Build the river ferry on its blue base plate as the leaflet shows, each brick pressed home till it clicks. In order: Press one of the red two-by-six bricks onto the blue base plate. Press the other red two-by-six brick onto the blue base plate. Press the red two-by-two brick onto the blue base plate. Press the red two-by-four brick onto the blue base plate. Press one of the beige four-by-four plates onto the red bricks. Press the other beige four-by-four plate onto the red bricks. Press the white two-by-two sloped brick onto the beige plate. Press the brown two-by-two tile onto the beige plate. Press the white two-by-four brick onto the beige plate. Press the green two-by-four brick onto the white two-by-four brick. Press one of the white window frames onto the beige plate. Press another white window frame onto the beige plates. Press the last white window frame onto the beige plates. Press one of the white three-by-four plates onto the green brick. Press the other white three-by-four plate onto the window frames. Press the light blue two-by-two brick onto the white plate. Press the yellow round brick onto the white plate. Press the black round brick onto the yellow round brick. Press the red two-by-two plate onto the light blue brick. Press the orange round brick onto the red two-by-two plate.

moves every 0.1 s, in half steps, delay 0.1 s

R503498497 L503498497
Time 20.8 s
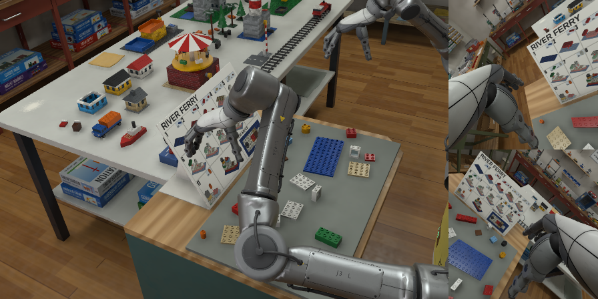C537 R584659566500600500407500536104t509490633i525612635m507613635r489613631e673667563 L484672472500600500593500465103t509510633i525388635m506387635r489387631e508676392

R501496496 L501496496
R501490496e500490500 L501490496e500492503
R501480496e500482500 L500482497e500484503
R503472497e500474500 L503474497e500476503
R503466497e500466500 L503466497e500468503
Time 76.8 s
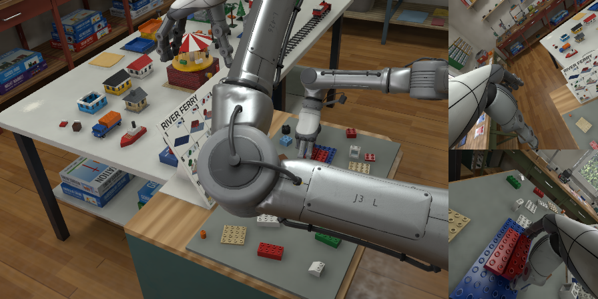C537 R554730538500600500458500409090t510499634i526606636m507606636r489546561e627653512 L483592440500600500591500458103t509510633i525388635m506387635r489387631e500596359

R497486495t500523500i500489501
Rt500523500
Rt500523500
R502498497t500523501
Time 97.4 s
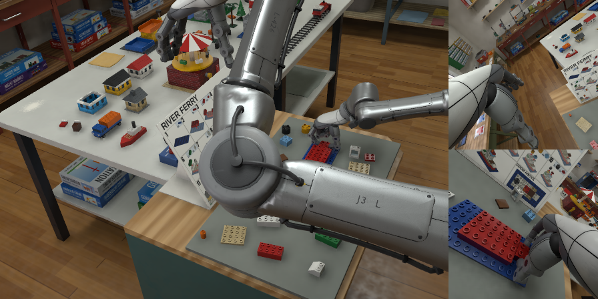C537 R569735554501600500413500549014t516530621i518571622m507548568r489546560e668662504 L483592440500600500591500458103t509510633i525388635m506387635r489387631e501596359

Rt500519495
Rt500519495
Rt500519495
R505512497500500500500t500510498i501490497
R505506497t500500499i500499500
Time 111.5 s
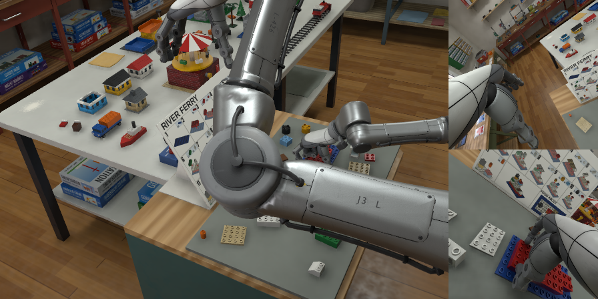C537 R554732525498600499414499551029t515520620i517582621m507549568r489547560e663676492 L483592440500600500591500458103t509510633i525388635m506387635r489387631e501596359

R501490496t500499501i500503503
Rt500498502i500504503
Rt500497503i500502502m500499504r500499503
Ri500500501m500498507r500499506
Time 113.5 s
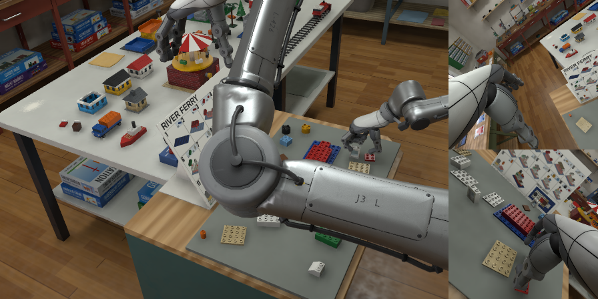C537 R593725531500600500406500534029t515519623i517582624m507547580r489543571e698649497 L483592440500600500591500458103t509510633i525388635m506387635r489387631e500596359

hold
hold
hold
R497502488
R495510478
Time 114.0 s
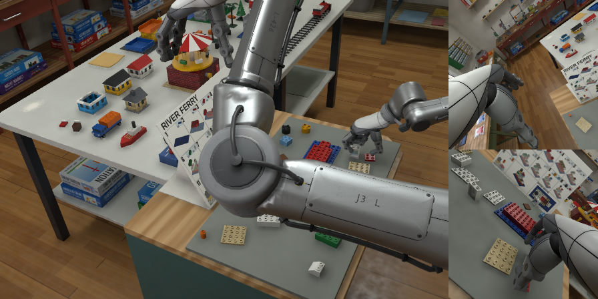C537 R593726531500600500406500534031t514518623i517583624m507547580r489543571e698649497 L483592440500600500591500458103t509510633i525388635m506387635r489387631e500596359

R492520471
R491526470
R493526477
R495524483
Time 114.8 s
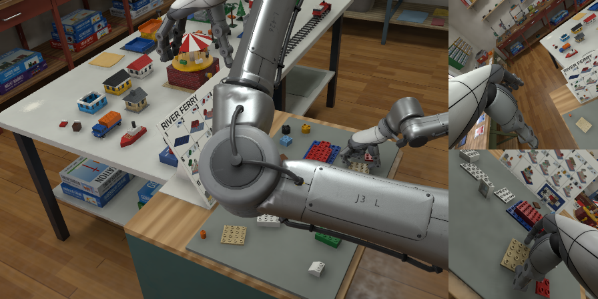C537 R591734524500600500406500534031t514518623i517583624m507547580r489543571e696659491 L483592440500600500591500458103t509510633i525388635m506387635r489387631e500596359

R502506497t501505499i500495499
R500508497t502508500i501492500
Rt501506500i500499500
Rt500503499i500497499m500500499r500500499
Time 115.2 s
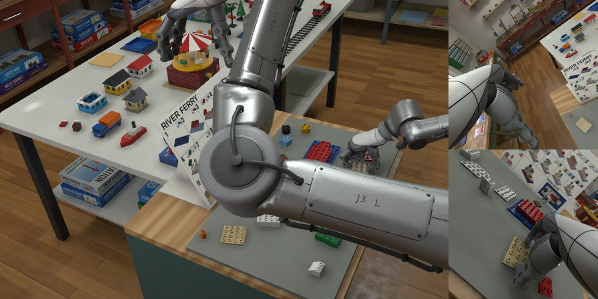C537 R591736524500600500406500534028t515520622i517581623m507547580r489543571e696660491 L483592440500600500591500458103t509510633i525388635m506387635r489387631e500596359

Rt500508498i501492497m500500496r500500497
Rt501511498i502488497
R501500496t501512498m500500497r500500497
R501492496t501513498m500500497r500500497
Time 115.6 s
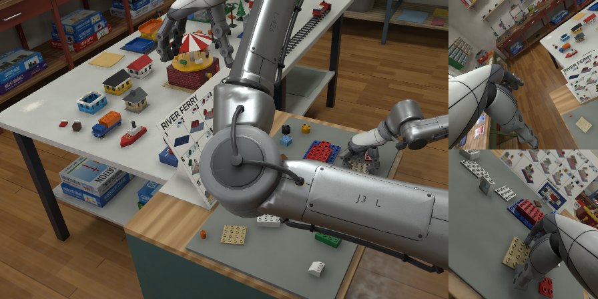C537 R591736524500600500406500534028t515520622i517580623m507547577r489543569e695660491 L483592440500600500591500458103t509510633i525388635m506387635r489387631e501596359

R500482497t501513498i502488497m500500497r500500497
R490468500t501512498m500500497r500500497
R474462500500504500500t501512497m500500497r500501497
R449460503501508498500t501512497m500500497r500501497
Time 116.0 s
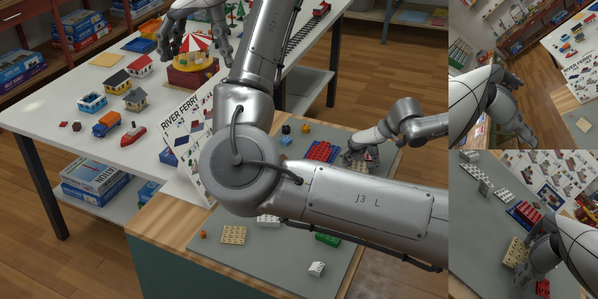C537 R590733524500600500406500534028t515520623i517581623m507547574r489543565e696658492 L483592440500600500591500458103t509510633i525388635m506387635r489387631e500596359

R427460506501510496500t501512497m500500497r500501497
R405464507502514494500t501512497m500500497
R394470508502516494500t501512497m500501497r500501498
R400478508502514494500t501512498
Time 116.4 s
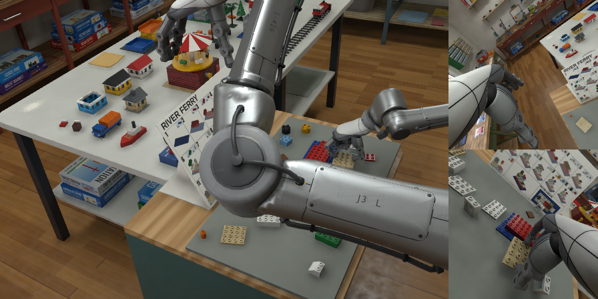C537 R576726526502600501409502541028t515520622i517581623m507547570r489544562e684663496 L483592440500600500591500458103t509510633i525388635m506387635r489387631e500596359

R414488506504512495500t501512498r500502499
R438498502502510497500t501512498
R459502501501508498500t501512497
R480508500t501512497
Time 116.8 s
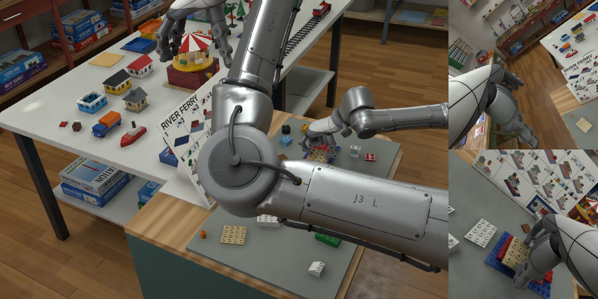C537 R558724528506600501413505549028t515520623i517581623m507548568r489546560e664670498 L483592440500600500591500458103t509510633i525388635m506387635r489387631e500596359

R491510498t501512497
R498506499t501512497
Rt501512497
Rt501512497
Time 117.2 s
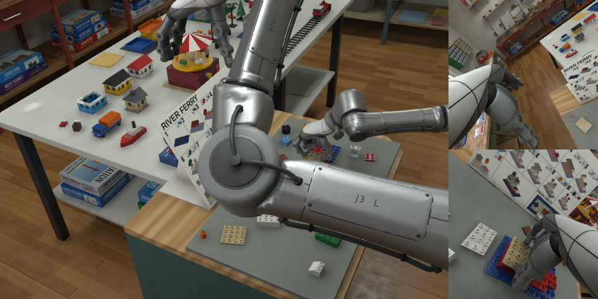C537 R555726528507600501414505551028t515520622i517581623m507548568r489547560e661672497 L483592440500600500591500458103t509510633i525388635m506387635r489387631e501596359

R500498497t501512498
Rt501512498
R500504497503500500500t501512498
R501510498503502500500t501512497
R502510497
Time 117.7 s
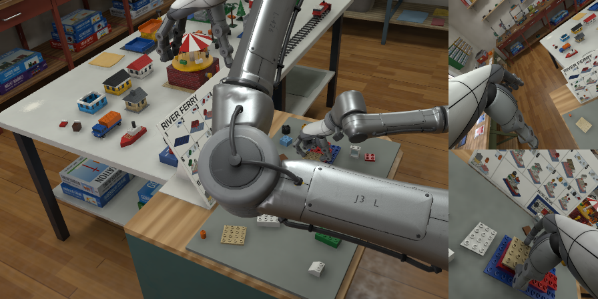C537 R555727528507600502414505551028t515520623i517581624m507548568r489547560e660672497 L483592440500600500591500458103t509510633i525388635m506387635r489387631e501596359

R502506497
R507502498500500503500
R510502500499500504500
R508504499498500509500
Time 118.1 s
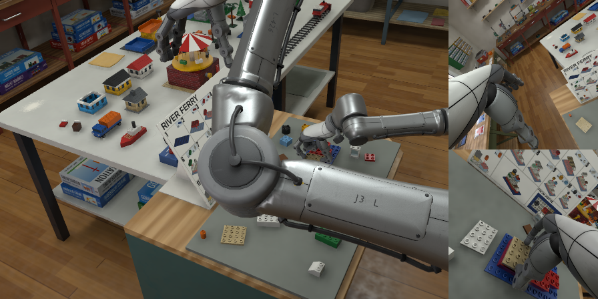C537 R555728528506600502414504551028t515520622i517581624m507548568r489547560e661673496 L483592440500600500591500458103t509510633i525388635m506387635r489387631e501596359

R504506498497500510500
R502510497498500509500
R502514497499500504500
R504520498499500502500
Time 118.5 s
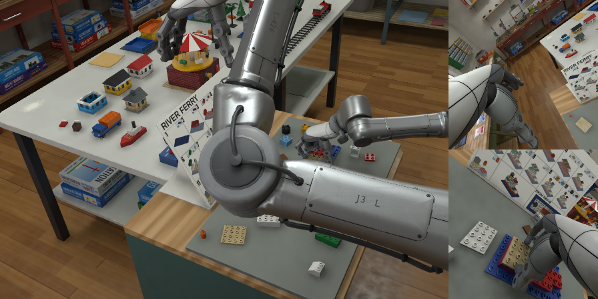C537 R556729528499600501414499551028t515520622i517580623m507548568r489547560e664674494 L483592440500600500591500458103t509510633i525388635m506387635r489387631e501596359

R507526498
R508532496t501512499
R510540497t501512499
R513546500t501512500
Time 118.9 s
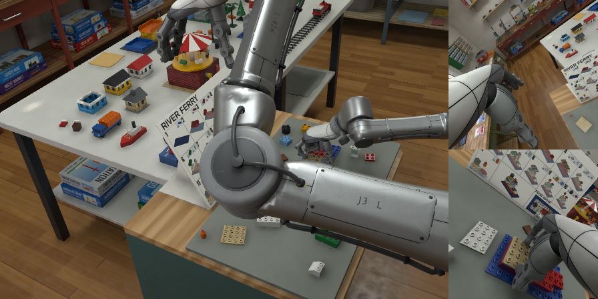C537 R556729528498600501414497551029t515519620i517581622m507548568r489547560e664674494 L483592439500600500591500458103t509510633i525388635m506387635r489387631e501596359

R516550502t501512500
R516550502t500512501
Rt500511501
Rt500511501
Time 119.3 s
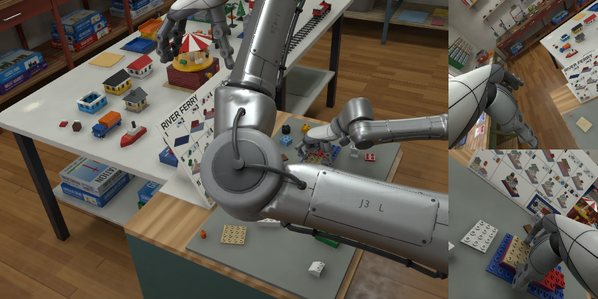C537 R556730528497600501414497551028t515520619i517582621m507548568r489547560e664675493 L483592438500600500591500458103t509510633i525388635m506387635r489387631e501596359

Rt500511501
R512544501t500511501
R508530499t500508502i501491501m500499502r500499502
R504514498t500501504i500498504m500499506r500499506
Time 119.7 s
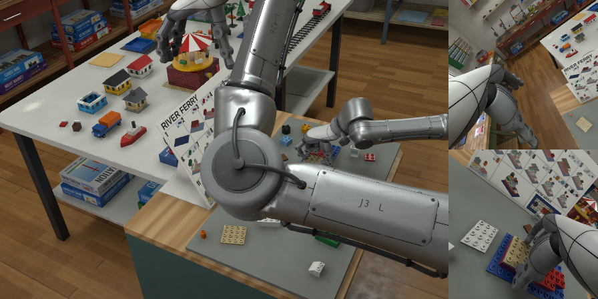C537 R556730528497600501414498551028t515520619i517582621m507548568r489547560e664675493 L483592439500600500591500458103t509510633i525388635m506387635r489387631e501596359

R501500498t499496505i499503505m500499511r500496508
R500492497t499495504i499505504m500500510r500497508
R500494497t499495503i499507503m500500506r500499505
Rt499494503i499509503r500501503
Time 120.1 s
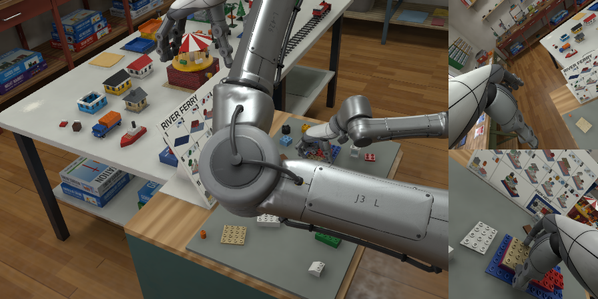C537 R555729528499600500414499552028t514520624i517581625m507547579r489543569e664674494 L483592440500600500591500458103t509510633i525388635m506387635r489387631e501596359

R504498495t499494502
R504498495t499494502i501500500r500500501
Rt499493501
Rt499492501i500498499
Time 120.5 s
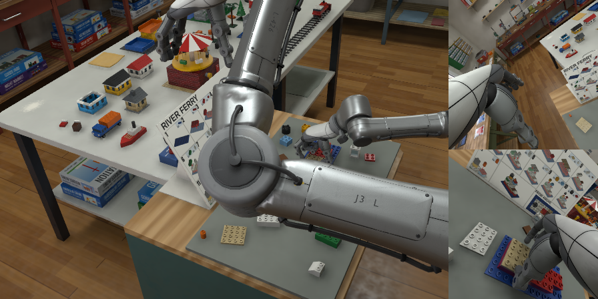C537 R555729528499600500414499551032t514519625i516587627m507547580r489544571e664674494 L483592440500600500591500458103t509510633i525388635m506387635r489387631e501596359

R502490497
R501480493t499492501
R486474482500498500500t500498500
R469476468500496500500t501504498i500498498
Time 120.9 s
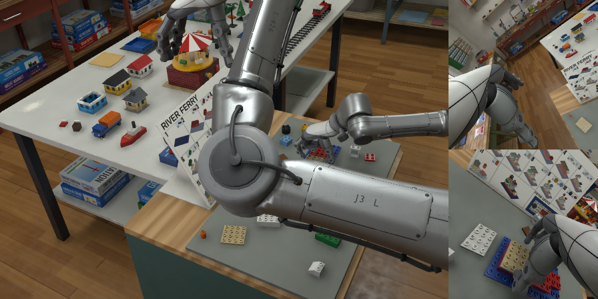C537 R555726528499600500414499551039t513511626i516586626m507547580r489543572e664674495 L483592440500600500591500458103t509510633i525388635m506387635r489387631e501596359

R448478449500492500500t501506499i501497500
R431482433500488500500t501509499i501494499m500500498r500500498
R418486417500486500500t501502498i500499499m500500501r500500499
R412488411500486500500t500501501i500498499m499500500
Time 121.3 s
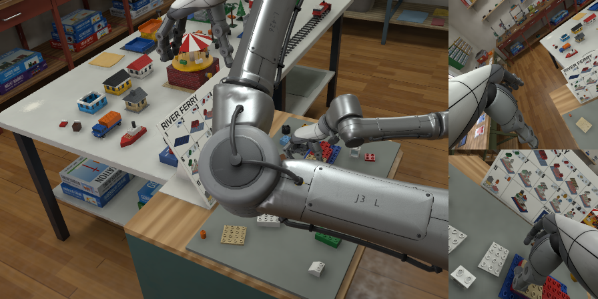C537 R543723517499600500411499545029t514519625i517582626m507547579r489543571e656676494 L483592440500600500591500458103t509510633i525388635m506387635r489387631e501596359

R409490408500486500500t500505500i501495498m500500498r500500498e410516485
R408492407500486500500t500500499i500501500m500500501r500500501
R408494407500486500500t500502499i500499499m501500500r500500501
R409498405500486500500t500497498i499505500m500500502
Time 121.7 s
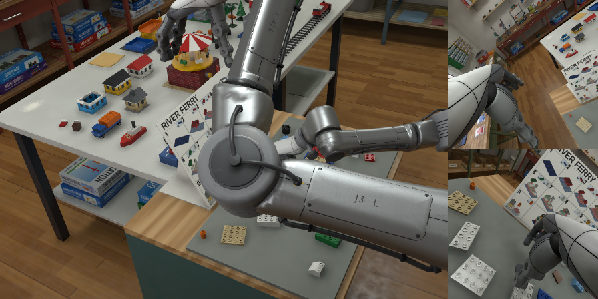C537 R524721498500600500407500536027t515520624i517580624m507547579r489543570e639679491 L483592440500600500591500458103t509510633i525388635m506387635r489387631e501596359

R409500408500486500500t500498499
R409502408500486500500
R416504416500486500500
R427506425502488501500
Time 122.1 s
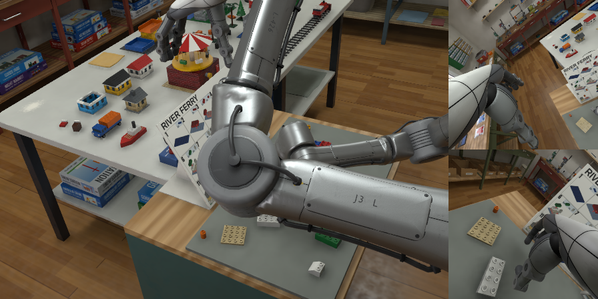C537 R505722479500600500404500527031t514518623i516583624m507547580r489543571e619682483 L483592440500600500591500458103t509510633i525388635m506387635r489387631e501596359

R446508442500490503500
R464510459
R479510475499496502500
R490510487
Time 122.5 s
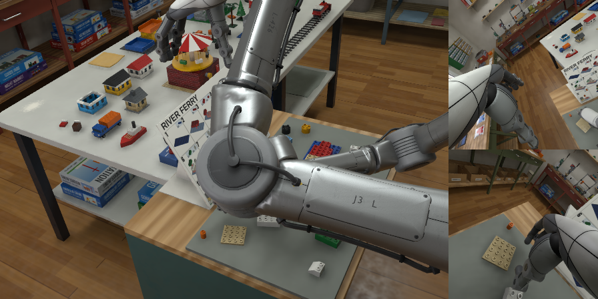C537 R494724469500600500402500521031t514518623i516584624m507547580r489543571e607681476 L483592440500600500591500458103t509510633i525388635m506387635r489387631e501596359

R495506493
hold
hold
hold
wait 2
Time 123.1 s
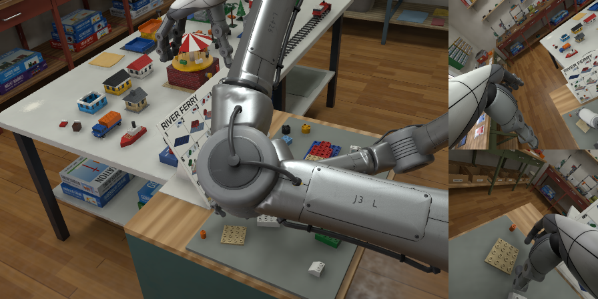C537 R493726468500600500402500520031t514518623i516584624m507547580r489543571e605681475 L483592440500600500591500458103t509510633i525388635m506387635r489387631e501596359

R503498500
hold
R503498500
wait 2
R499504489
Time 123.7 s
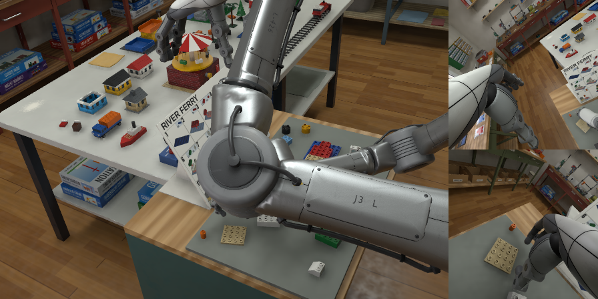C537 R493726468500600500402500520031t514518623i516584624m507547580r489543571e605681475 L483592440500600500591500458103t509510633i525388635m506387635r489387631e501596359

R496512479
R495522471
R495526471e488504483
R496526476502498501500
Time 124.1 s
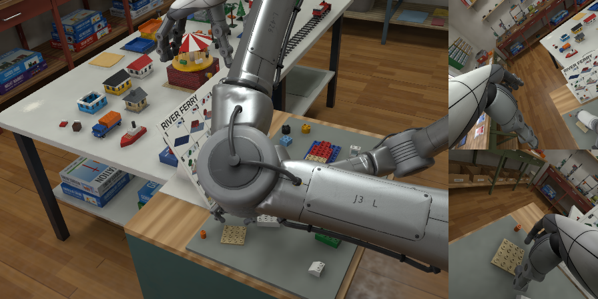C537 R492729464500600500402500520031t514518623i516584624m507547580r489543571e604682473 L483592440500600500591500458103t509510633i525388635m506387635r489387631e501596359

R500524484
R501520493
R502514497
R501508498
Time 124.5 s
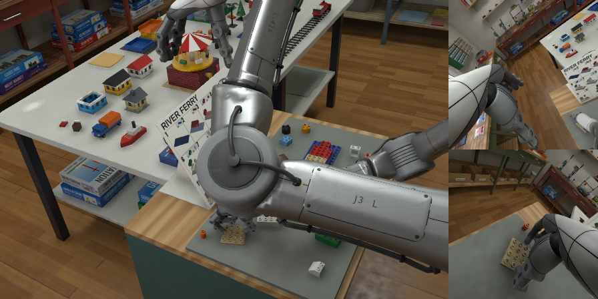C537 R491734462500600500402500519031t514518623i516584624m507547580r489543571e604683470 L483592440500600500591500458103t509510633i525388635m506387635r489387631e501596359

R501508498t500502500i500498500
R501508498t501505500i501494500
R502508497t501509500i501491500
Rt499500500i500499500
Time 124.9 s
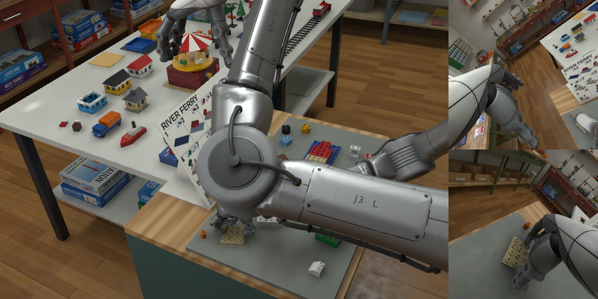C537 R491736462499600500402499519028t514519623i517581624m507547580r489543571e604684470 L483592440500600500591500458103t509510633i525388635m506387635r489387631e501596359

Rt500504500i500497499m500500498r500500499
Rt500508498i501492497m500500496r500500497
Rt501511498i502489497
Rt501511498m500500497r500500497
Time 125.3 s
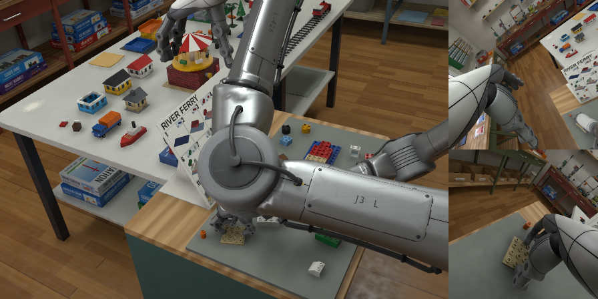C537 R491736461499600500402499520028t515520622i517581623m507547578r489544569e604684469 L483592440500600500591500458103t509510633i525388635m506387635r489387631e501596359

R503494500t501513498i502488497m500500497r500500497
R506482502t501513498m500500497r500500497
R516470512500502500500t501513497m500500497r500500497
R527466527500504500500t501513497m500500497r500501497
